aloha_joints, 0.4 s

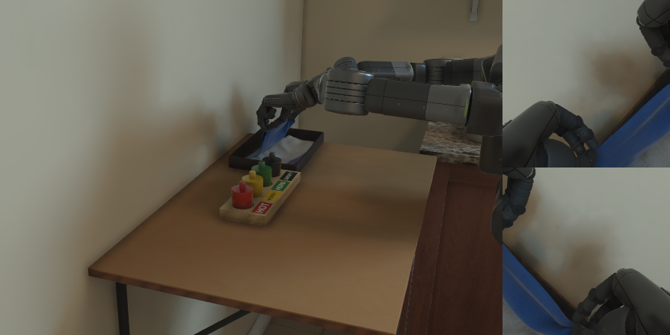R joints 70 47 -70 91 -145 47 -136, 650 -227 998, 39 2 -92, 90 19 39, 0, tips 17 38 123, 24 51 125, 3 44 123, -10 43 56, -22 42 51. L joints 94 9 -104 78 34 -59 80, 642 -49 1009, 39 2 -92, -90 21 -38, 0, tips 17 -47 121, 24 -58 125, 5 -54 124, -10 -43 56, -22 -42 51. Torso joints 321. Base. Camera 35 1496 1531, 36 -86 -36, -92 -40 1
[1.644, 0.149, -1.810, 1.353, 0.594, -1.022, 1.390, 0.00, 0.017, -0.047, 0.121, 0.024, -0.058, 0.125, 0.005, -0.054, 0.124, -0.010, -0.043, 0.056, -0.022, -0.042, 0.051, 1.218, 0.814, -1.216, 1.592, -2.524, 0.814, -2.371, 0.00, 0.017, 0.038, 0.123, 0.024, 0.051, 0.125, 0.003, 0.044, 0.123, -0.010, 0.043, 0.056, -0.022, 0.042, 0.051, 0.321, 0.000, 0.000, 0.000]

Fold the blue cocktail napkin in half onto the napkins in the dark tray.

[1.635, 0.158, -1.800, 1.373, 0.651, -1.035, 1.366, 0.00, 0.018, -0.058, 0.116, 0.022, -0.048, 0.121, 0.005, -0.048, 0.121, -0.010, -0.043, 0.056, -0.022, -0.042, 0.051, 1.225, 0.826, -1.229, 1.612, -2.461, 0.858, -2.389, 0.00, 0.017, 0.054, 0.116, 0.021, 0.042, 0.121, 0.005, 0.040, 0.120, -0.010, 0.043, 0.057, -0.021, 0.041, 0.051, 0.321, 0.000, 0.000, 0.000]
